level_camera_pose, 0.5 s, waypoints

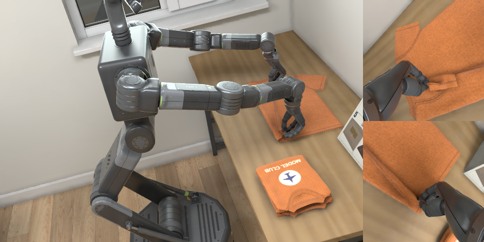R 211 1140 1368, -61 79 -11, 77 62 14, 0, tips 18 49 121, 24 60 126, 4 53 124, -12 51 122, -28 52 109. L 222 1142 1724, -46 88 -8, -87 -47 -15, 0, tips 15 -40 124, 22 -50 126, 8 -50 126, -12 -47 122, -28 -49 109. Base. Camera 1174, -11 59 80, 98 19 0
R553785592439579489577562514000t500500500i500500500m500500500r500500500l500500500 L555785681454588492413453485000t500500500i500500500m500500500r500500500l500500500 B500500500

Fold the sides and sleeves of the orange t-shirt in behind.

Rt501524486i495478491m501493496 L554779681458590493411457484000t505464481i496522489m498511494r500499500l500499500
